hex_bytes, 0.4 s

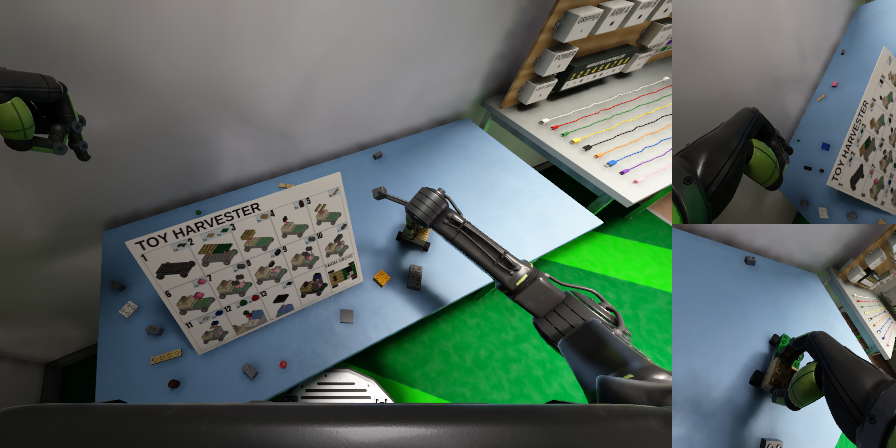R 209 598 426, -1 100 -1, 46 1 89, 43, tips 15 17 124, 24 75 125, 6 75 125, -10 43 56, -22 41 51. L -357 245 301, 1 100 -1, -17 0 -99, 0, tips 21 -43 81, 18 -44 123, 6 -43 75, -10 -40 66, -22 -39 60. Base. Head 0 54. Camera 1415, 0 81 59, 100 0 0

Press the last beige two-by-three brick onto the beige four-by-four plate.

7E780381F800800800B5B800800800800800800800800800800800800800800800800800800800800800FFF800800800800800800800800800800800800800800800800800800800800
